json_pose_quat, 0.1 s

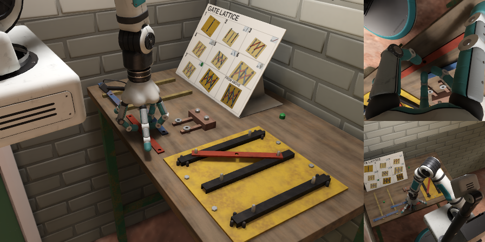R 392 171 18, 0 0 -100, 100 -8 0, 29, tips 0 -23 133, 110 -35 132, 14 18 133, -14 18 132, -113 -37 129. Base. Camera 40 -538 512, 48 71 -52, 83 -56 0
{"arm": {"position": [0.392, 0.171, 0.018], "rotation": [0.001, 0.736, 0.677, -0.002], "gripper": 0.029, "thumb": [0.000, -0.023, 0.133], "index": [0.110, -0.035, 0.132], "middle": [0.014, 0.018, 0.133], "ring": [-0.014, 0.018, 0.132], "little": [-0.113, -0.037, 0.129]}, "base": [0.000, 0.000, 0.000]}

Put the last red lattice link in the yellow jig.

{"arm": {"position": [0.392, 0.170, 0.004], "rotation": [0.001, 0.733, 0.680, -0.002], "thumb": [0.000, -0.023, 0.132], "index": [0.113, -0.036, 0.128], "middle": [0.013, 0.019, 0.133], "ring": [-0.013, 0.019, 0.132]}}
